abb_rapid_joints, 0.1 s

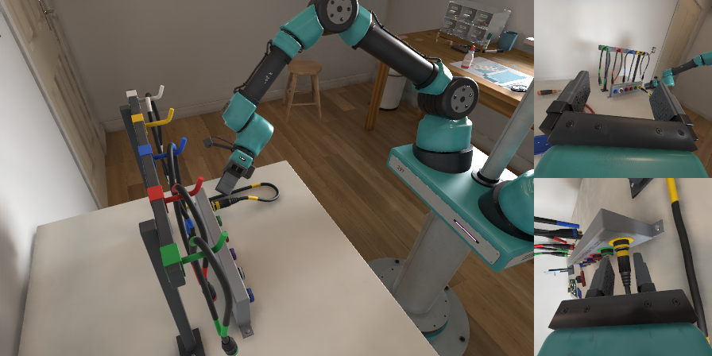R joints 5 50 86 88 24 104, 763 -157 82, 66 55 -51, 5 -71 -70, 32. L joints 56 3 135 96 93 24, 348 405 339, 85 -46 28, -47 -88 0, 94. Camera 864 480 665, -25 -72 -65, -94 33 1
T_ROB_R: MoveAbsJ [5.1,49.5,86.0,87.6,23.5,103.9], vmax, fine, tool0;
T_ROB_R: g_MoveTo 31.9;
T_ROB_L: MoveAbsJ [56.0,2.9,135.0,95.7,92.8,24.2], vmax, fine, tool0;
T_ROB_L: g_MoveTo 94.0;

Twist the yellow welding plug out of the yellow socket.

T_ROB_R: MoveAbsJ [4.5,51.8,84.5,90.1,23.0,101.7], vmax, fine, tool0;
